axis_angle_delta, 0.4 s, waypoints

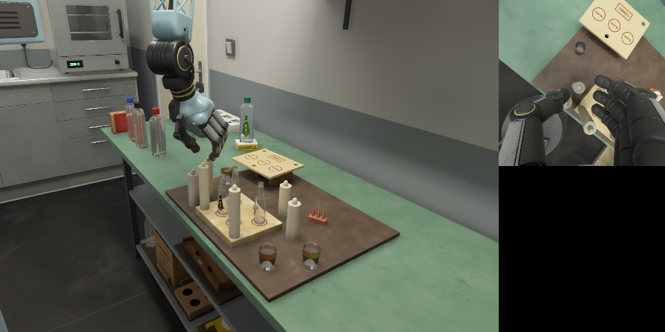R 520 -203 195, 41 1 -91, 28 -95 12, 40, tips 0 -33 176, 30 30 178, 0 30 178, -30 30 178. Base. Camera -187 -835 550, 76 51 -40, 57 -82 2

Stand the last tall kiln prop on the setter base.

position: 1.2 0.4 -5.7; rotation: 0.00 -0.05 1.00 0.7; gripper: 4.0; thumb: 0.0 0.0 0.0; index: 0.0 -0.1 0.0; middle: 0.0 0.0 0.0; ring: 0.0 0.0 0.0
